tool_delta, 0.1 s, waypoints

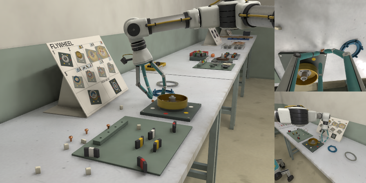R 63 329 1145, 27 96 3, 73 -22 64, 37, tips 0 -9 200, 20 12 200, -36 22 200. Base. Camera 356, 0 26 96, 100 0 0

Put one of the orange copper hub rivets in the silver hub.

R500500500501500501503t500500500i505503500m501499500 B500500500
